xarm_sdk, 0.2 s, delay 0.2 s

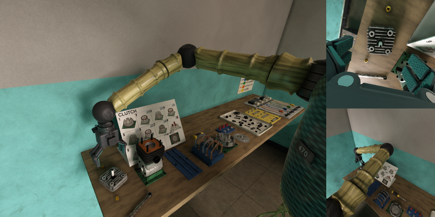R 800 -126 141, 0 0 -100, -53 -85 0, 112. Base. Camera 453 347 642, 21 -89 -41, -97 -24 4
arm.set_servo_cartesian([799.6, -126.0, 140.7, 180.0, 0.1, -32.1])
arm.set_gripper_position(847)
base.move(0.0, 0.0, 0.0)

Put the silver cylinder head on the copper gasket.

arm.set_servo_cartesian([799.3, -125.6, 84.9, 180.2, -0.1, -19.8])
base.move(-0.1, 0.0, 0.0)
